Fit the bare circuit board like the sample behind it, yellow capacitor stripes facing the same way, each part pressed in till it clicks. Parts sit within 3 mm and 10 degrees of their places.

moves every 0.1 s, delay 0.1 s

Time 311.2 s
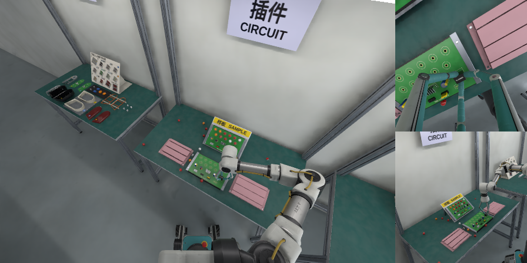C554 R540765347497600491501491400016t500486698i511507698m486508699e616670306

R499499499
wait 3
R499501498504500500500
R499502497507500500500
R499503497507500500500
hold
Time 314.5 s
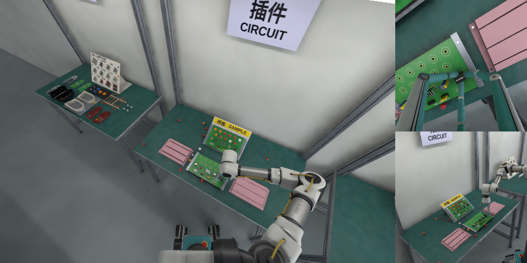C554 R540768348497600498501498400016t500486698i511507698m486508698e618673304

R499508498
R499509499
R499510499
R499510499i475484488m529483487
hold
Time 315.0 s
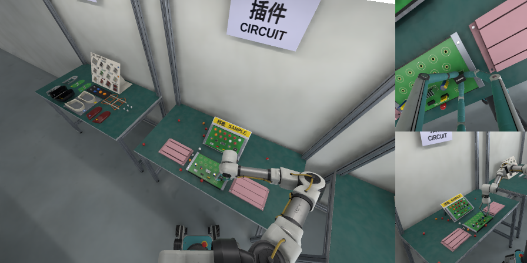C554 R540769348497600498501498400016t500486698i511507698m486509698e618673305

R499510498
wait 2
R499506498
R499503498
R499501498
R499500498t500516495i481488492m521486491
Rt500506499i494496498m508495498
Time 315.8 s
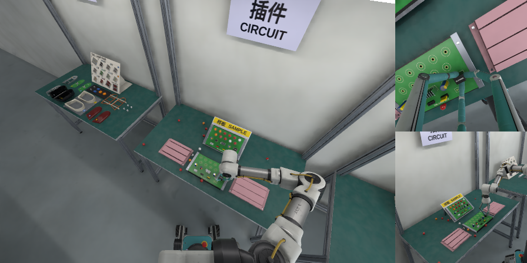C554 R540769348497600498501498400015t500487697i510507697m487510698e618673304

R498500498t500499500i501500500m500501500
Ri501501500m499501500
Rt500499499i501501500m499501499
Rt500499500i501501500m498501500
Rt500498500i501501500m498501500
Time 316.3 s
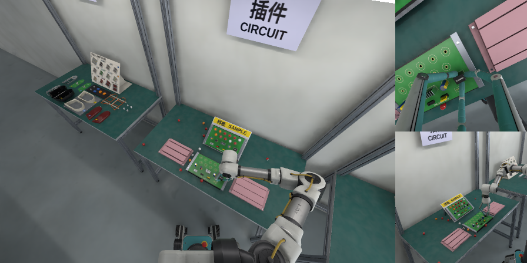C554 R539769347497600498501498400021t500483698i512509698m485511698e618673304

Rm499500500
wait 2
R499495499
R500490499t500501500
R500483499
R500478500t500500499i501500500
R505472502500504499500e506484497
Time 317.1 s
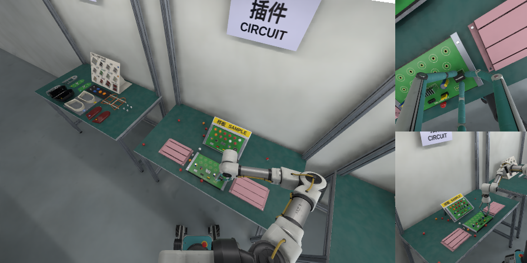C554 R540766347497600498501498400023t500482698i513509698m484511698e618672303

R512470506500509499500t500497501i504502501m498500501
R523474510500515499500t500496502i505502501m497500501
R532482514499520499500t500496502i505502501
R539489517499522499500m498500500
R541493519500523499500i502500500
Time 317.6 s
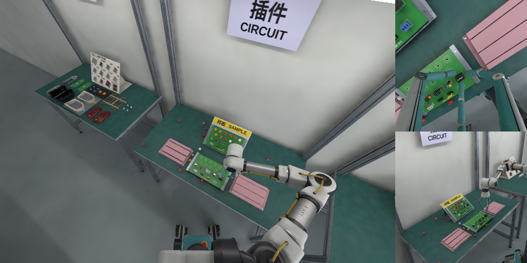C554 R547756350498600498486498401030t500478699i518511699m481511699e622666300

R541495519500523499500t500499500i502500500
R541496519500523499500
R541497519500523499500
R541498519500522499500e508494489
R541499518500522499500
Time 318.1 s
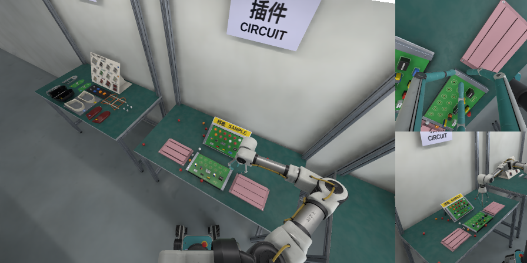C554 R565754359498600498452497412033t500477699i520512699m480511699e627664294

R541499519500522499500
R540500519500523499500
R541501519501523499500
R541501518501523499500
R541501518501523499500
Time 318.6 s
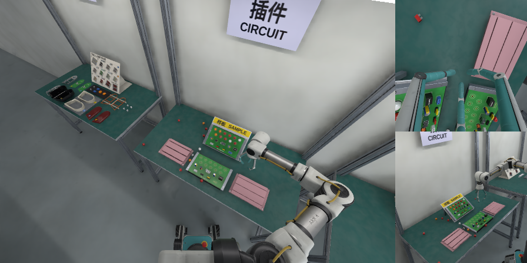C554 R583754368498600498425497434033t500477699i520512699m480511699e629663290

R540502519500523499500
R540503519500523499500
R540504518500522498500
R541504518500522498500e495500507
R541504518501522499500
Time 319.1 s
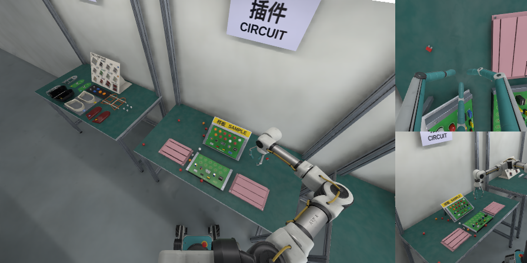C554 R602756376498600499407498464033t500477699i520512699m480511699e629664291

R540505519501523499500
R539507518501523499500
R539509518501523499500
R537512517501522499500
R533514515501520499500
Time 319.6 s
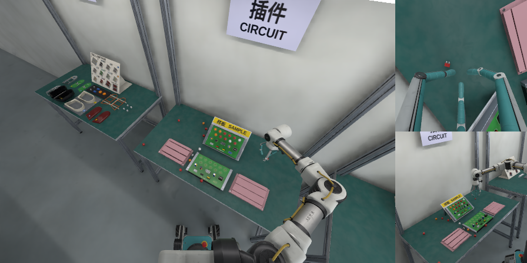C554 R620760385499600499400499498033t500477699i520512699m480511699e625665295

R523517510500515499500
R512517505500510499500
R504512501501505499500
hold
hold
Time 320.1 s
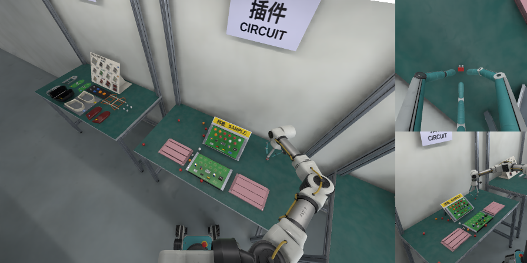C554 R630767390499600499402499519033t500477699i520512699m480511699e621670300

hold
R498498499
hold
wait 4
R499497498
hold
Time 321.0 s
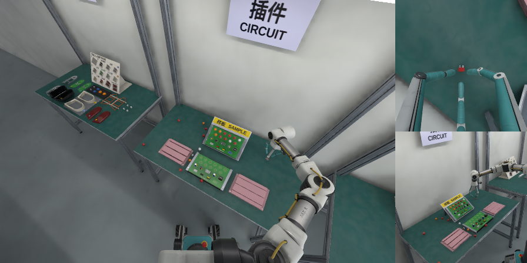C554 R630767390500600500402500519033t500477699i520512699m480511699e621670300

hold
hold
R498507499
R497515499
R497519499e491509510
R498517499
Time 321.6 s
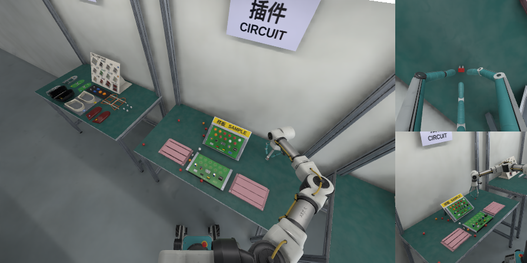C554 R630769390500600500402500520033t500477699i520512699m480511699e620671300

R499512499
R499510498
hold
hold
Ri500500501
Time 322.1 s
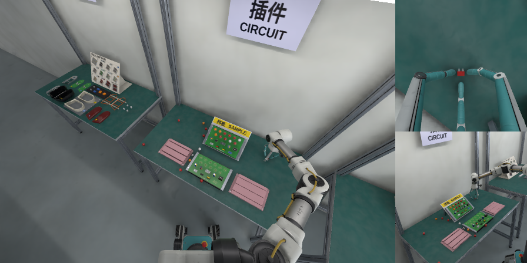C554 R629776390500600500402500519033t500477699i520512699m481511699e619673302

R499499499
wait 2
Rt500502500i498499500m501499500
Rt500504500i496498500m503498500
hold
Rt500504500i496498500m503498500
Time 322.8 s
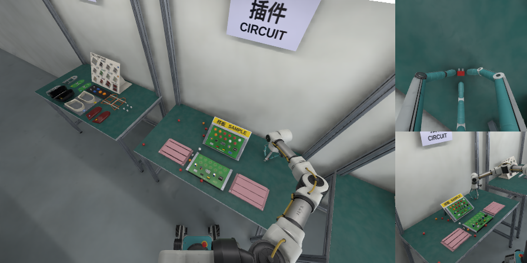C554 R630776390500600500402500519031t500479699i520511699m481511699e619673302

Rt500504500i496498500m503498500
Rt500504500i496498500m503498500
Rt500504500i496498500m503498500
Rt500504500i496498500m503498500
Rt500499500i500501500m503498500
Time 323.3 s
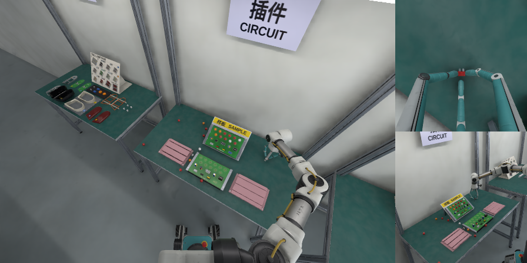C554 R630776390500600500402500519020t500484699i516509699m486508699e619673302

Ri501500500m503498501
Rm503498501
Rm504498500
Rm505498500
Rm505498500
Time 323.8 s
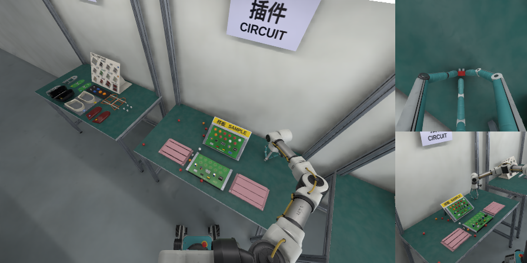C554 R630776390500600500402500519018t500483699i517509700m490505700e619673302

Rm504498500
Rm504498500
Rt500504499i494497499m505497498
Rt500507498i490495497m508496496
Rt500507498
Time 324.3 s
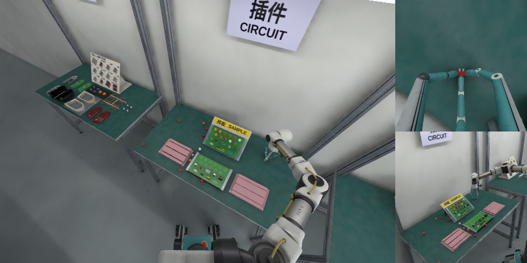C554 R630776390500600500402500519013t500484699i516509699m496502699e619673302

Ri492495497m506497497
Rm505497498
Ri493494498
Rm504497499
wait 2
R499497498
R499495498
R499491498t500505499i493495498m505497498
R499488499
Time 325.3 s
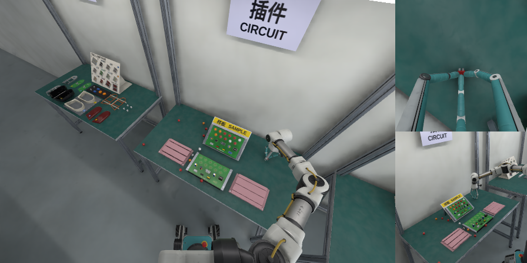C554 R630775390500600500402500519004t500488698i512507699m500500697e619673302

R499482499
R499481499t500502500i497498499m501499500
R499485499
hold
hold
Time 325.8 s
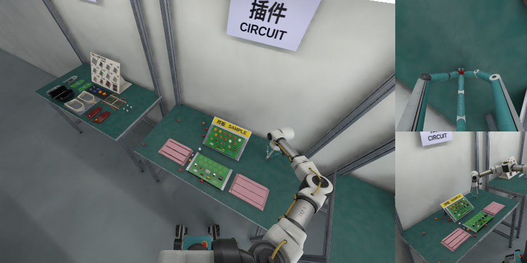C554 R630770390500600500402500520004t500488699i511508699m500500698e620670300

Ri498497499
Rm501499499
R499497498t500503499
R499490498i497497499m502499499
R499480498
R499466499i497497498
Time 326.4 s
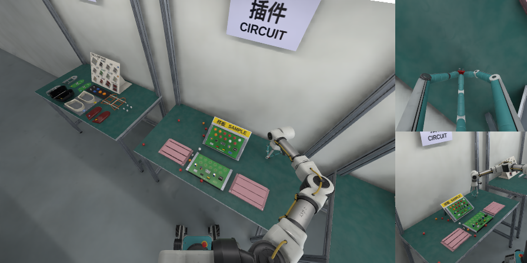C554 R629768390500600500402500519005t500488699i510508699m501499697e621670300

R499455499e504482500
R499448499499500500500i497496498
R498446498t500504499m502499499
R499450498
R499457498
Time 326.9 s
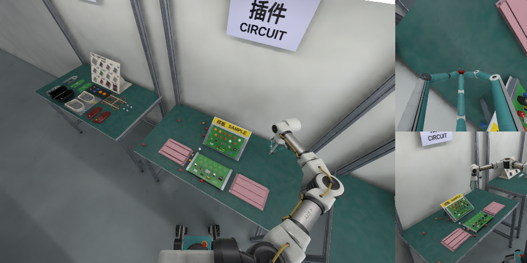C554 R629748390500600500402500520005t500488699i510508698m502499697e624662298

R499471499i496496499
hold
R499495499t500504498
Rm502498499
hold
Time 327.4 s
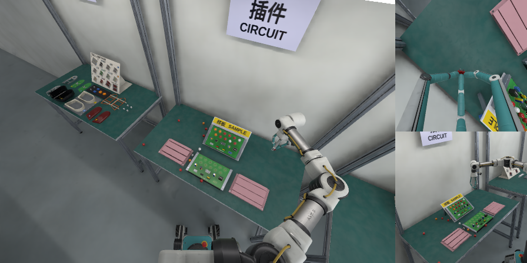C554 R629739390500600500402500520005t500488699i509508698m502499697e624659297

B500501500
B502506500
B505514500
B509525500
B513535500
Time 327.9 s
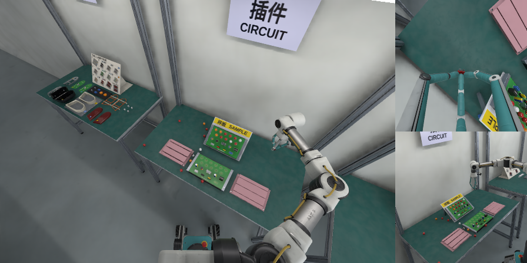C554 R627740390499600500402499520005t500488698i509508698m502499697e622659297

B516544500
B518551500
B521557500
B523561500
B524563500
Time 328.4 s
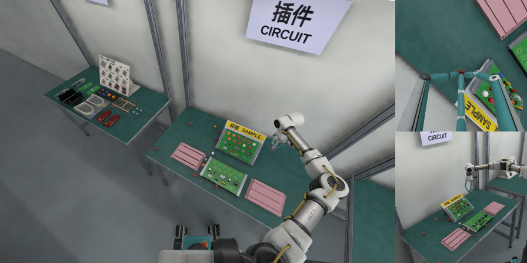C554 R627739390500600500402500520005t500488698i509508698m502499697e625658297

B524564500
B523564500
B522562500
B521557500
B519551500
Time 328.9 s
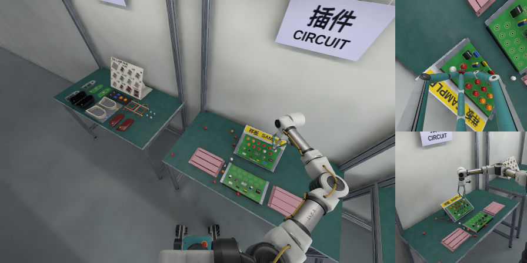C554 R629739390500600499402500519005t500488698i509508698m502499697e628659296

B516544500
B513536500
B510527500
B506517500
hold
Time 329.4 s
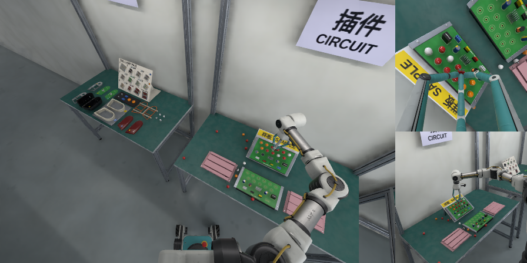C554 R632739390500600499402500520005t500488698i509508698m502499697e628659297

hold
hold
hold
hold
hold
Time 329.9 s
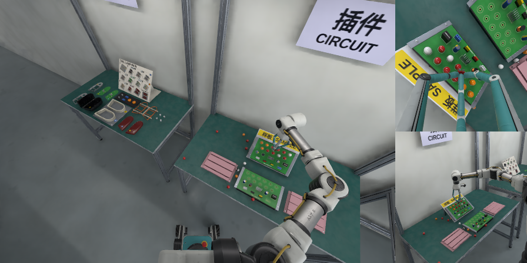C554 R630740390500600499402500520005t500488698i509508698m502499697e624659297

hold
hold
hold
R499498498500501500500
R498496493500506500500
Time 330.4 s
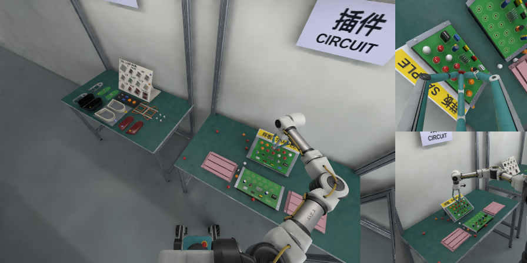C554 R629739390500600499402500520005t500488698i509508698m502499697e624659297

R498494486500513500500
R498494479500519500500
R498496475500522500500
R498498474500523500500
R497500474500523500500
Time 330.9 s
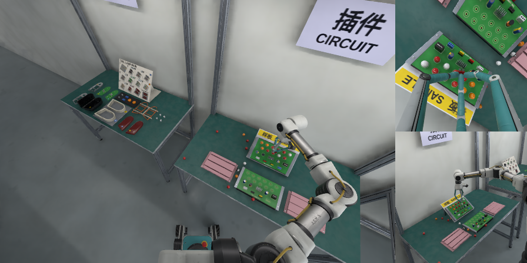C554 R629738383500600500409500542005t500488698i509508698m502499697e628658292

R497501474500523500500
R497501474500523500500
R497501475500523500500
R497502474500523501500
R497503474500523501500
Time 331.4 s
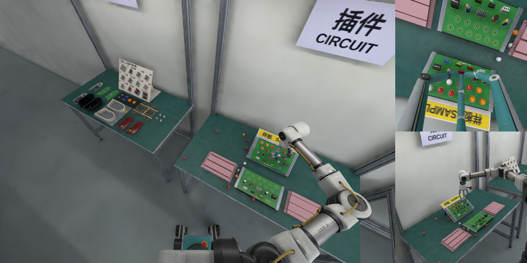C554 R628739372500600500429500571005t500488698i509508698m502499697e634659281

R498503474500523501500
R498502475500523500500
R498503475499523500500
R497503474499523500500
R497504474500523500500
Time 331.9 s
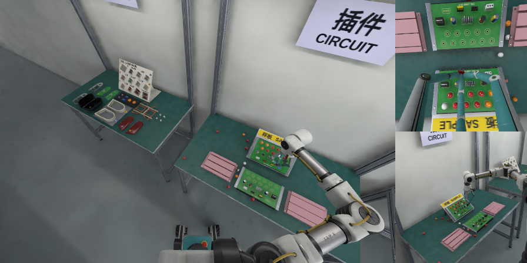C554 R628741362500600500458500591005t500488698i509508698m502499697e638659271

R497503474500523500500
R497503474500523501500
R497504475500523501500
R498505475500524500500
R498504475500524500500
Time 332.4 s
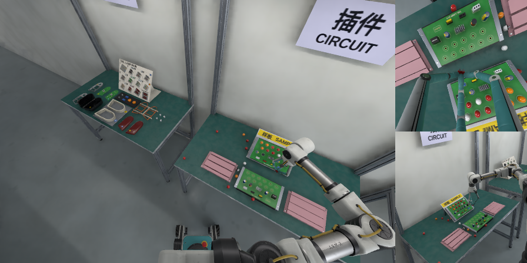C554 R627743351500600500493500600005t500488698i509508698m502499697e641658261

R497504475500523500500
R498504474500523500500
R498505474500523500500
R497505475500523501500
R497505475500523501500
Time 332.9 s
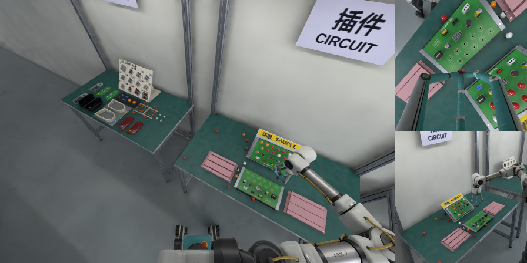C554 R626746340500600501529499596005t500488698i509508698m502499697e643657251

R497505475500523500500
R497505475500523500500
R498505475499523500500
R498506475500523500500
R498506475500523500500
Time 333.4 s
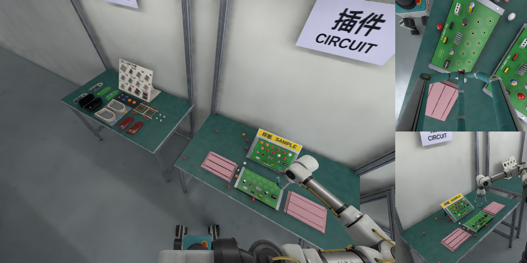C554 R626749330500600500560500580005t500488698i509508698m502499697e643656242

R498506475500523500500
R497506475500523501500
R497506476500523501500e499501478
R497506475500523500500e499502476
R497506476500523500500
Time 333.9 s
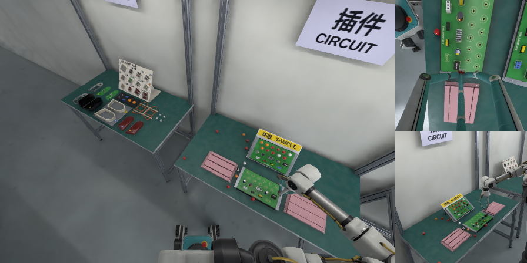C554 R625752319500600501584500554005t500488698i509508698m502499697e643653233

R497507476500523500500
R498509476500524500500
R498509476500523500500
R498508476500523500500
R497509476500523500500
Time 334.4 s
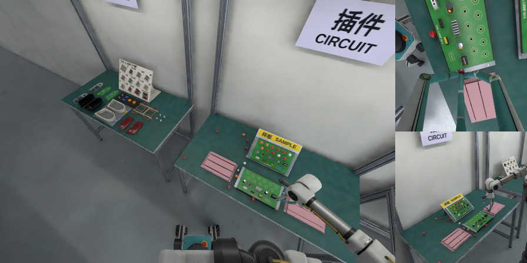C554 R624757309500600501598500521005t500488698i509508698m502499697e642653224

R498510477500523500500
R498512478500523500500e496500484
R499512480500523500500
R498515484500520500500
R498515488500516500500
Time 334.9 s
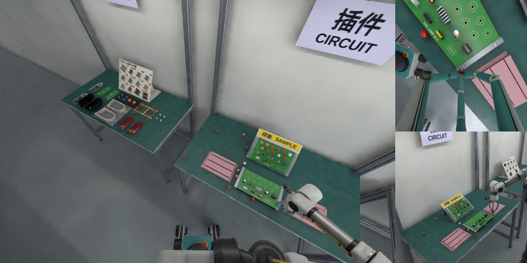C554 R624761300500600501599500485005t500488698i509508698m502499697e640651217

R497511493500510500500
hold
hold
hold
hold
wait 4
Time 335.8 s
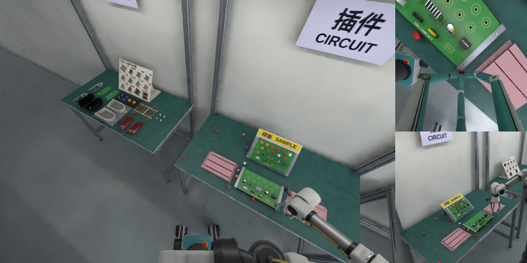C554 R624765297500600501597500474005t500488698i509508698m502499697e640651216

R500500500
hold
hold
R499499500
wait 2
R498504500
R496509500
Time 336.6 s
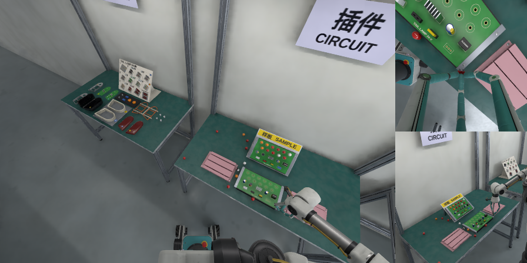C554 R624765298500600501597500474005t500488698i509508698m502499697e640651216

R496512500
R496511499
R497507499
hold
hold
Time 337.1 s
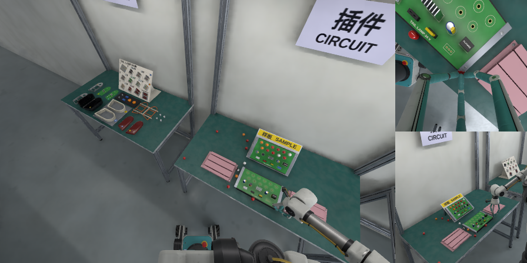C554 R623770298500600501597500474005t500488698i509509698m503499697e641652219

Ri497495498m501499499
Rt500501500i500497499m495502501
Rt500493501i506500500m485508502
Rt500489501i511503501m478512503
Rt500488502i511504502m479512503
Rm489507501
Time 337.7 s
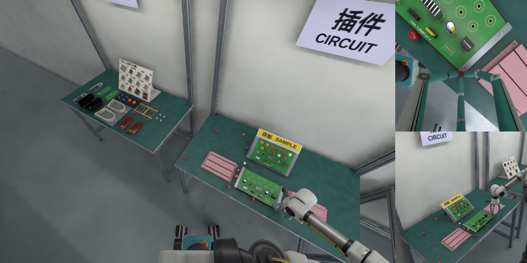C554 R623770298500600501597500474017t500482699i514509698m490505698e641652219

Ri502501500
hold
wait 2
R499497500
R499494500
R499489500
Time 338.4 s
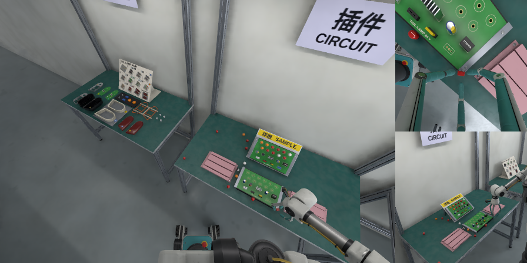C554 R623770298500600501597500474035t500476700i520512699m479512699e641652219

R499485499
R499484499
R499485499
R499490499
R499494499
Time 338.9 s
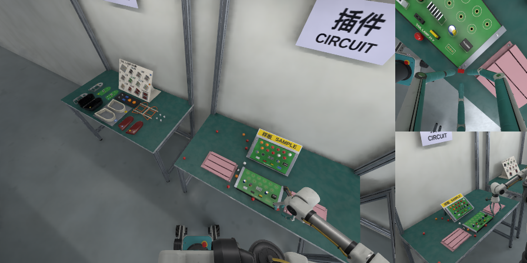C554 R623764298500600501597500474035t500476700i520512699m479512699e640651217

hold
hold
hold
B500501497
B500504490
B501508479
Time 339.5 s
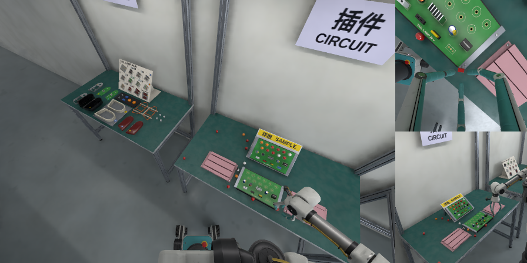C554 R623764298500600501597500474035t500476700i520512699m479512699e640651216

B502512466
B503516455
B504519446
B504521437
B505523430
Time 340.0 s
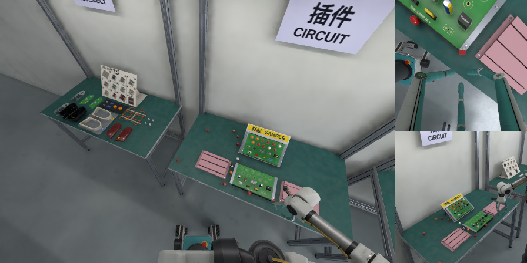C554 R621764298500600501597500474035t500476700i520512699m479512699e639651216

B505525425
B506527421
B506527419
B506527420
B505526422
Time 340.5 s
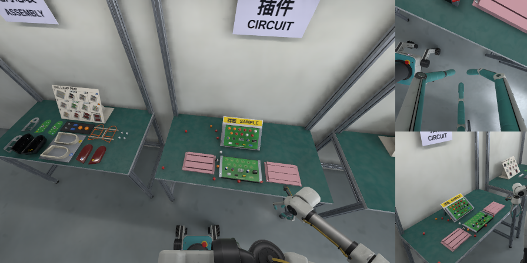C554 R622764298500600501597500474035t500476700i520512699m479512699e639651216

B505525425
B505523431
B504521438
B503518446
B503515456
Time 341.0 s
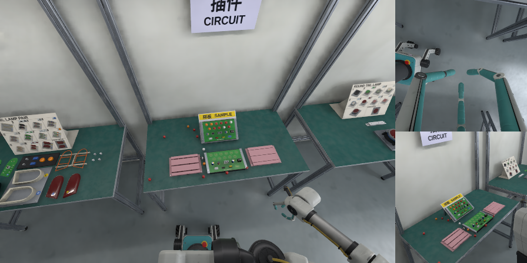C554 R623763298500600501597500474035t500476700i520512699m479512699e640651216

B502511467
B501508479
B500503491
hold
hold
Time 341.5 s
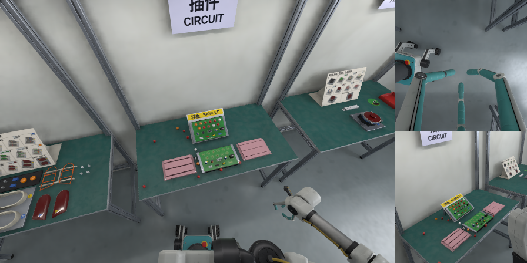C554 R624763298500600501597500474035t500476700i520512699m479512699e641651216

hold
hold
hold
R499489503501497501500t500504499i497498500m503498500
R499480507502493503500t500505499i495497499m505497499
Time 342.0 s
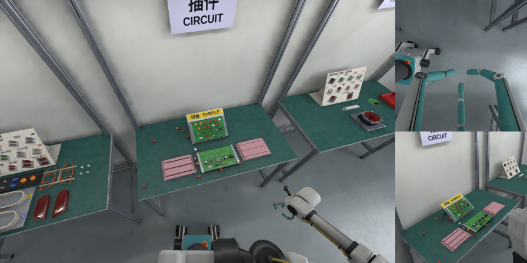C554 R623764298500600501597500474035t500476700i520512699m479512699e640651216

R495479514505488506500t500503500i499499500m501499500
R490485520506484509500t500501500i499499500m502499500
R488492525508481510500i501500501m500500501
R488495528509480510500
R488498528510480510500
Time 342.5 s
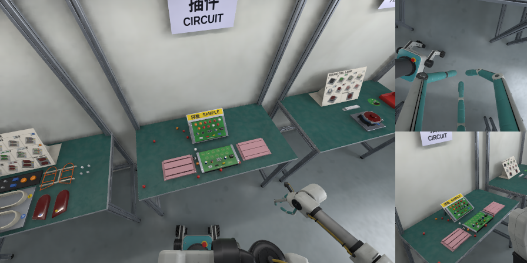C554 R620757305490599507599511492027t500480699i517510699m483510699e640651216

R487499529511481509500t500499500
R488500529511481509500
R488501529512481508500e504509515
R488502529513481508500e503509516
R487503529514481507500e503507517
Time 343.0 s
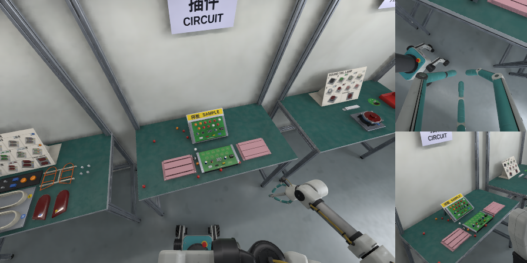C554 R614758318473595516594523524028t500479699i518510700m483510700e642653221

R487504527514482507500e504508519
R487503528514482507500
R488502528515483506500
R487504528516483506500
R487504528517484505500
